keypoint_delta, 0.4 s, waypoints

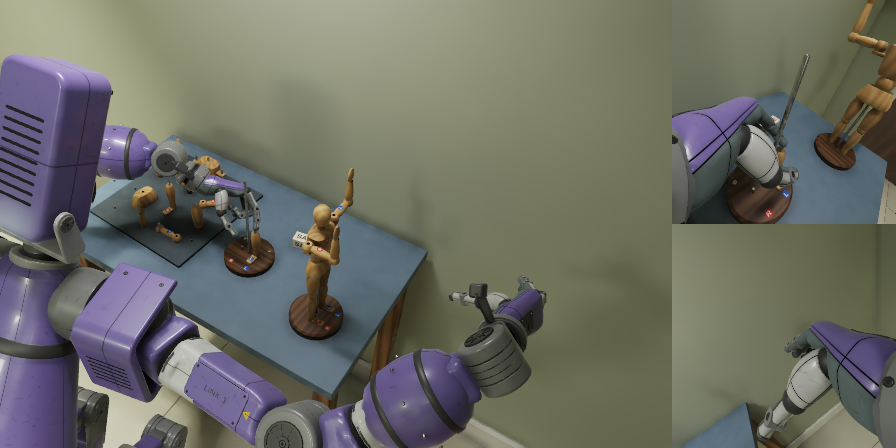R 289 735 589, -22 57 79, 96 0 27, 96, tips 15 -12 123, 21 106 124, 4 106 125, -13 107 122. L -145 973 932, 36 67 -65, -88 0 -48, 19, tips 15 -23 124, 16 -71 125, 6 -44 74, -10 -40 66. Base. Camera 1094, 4 71 70, 100 -6 0

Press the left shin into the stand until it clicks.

R500500500i500500500r500500500 L500515501494499498502500503t500500500i499500500m500500500r500500500 B500500500
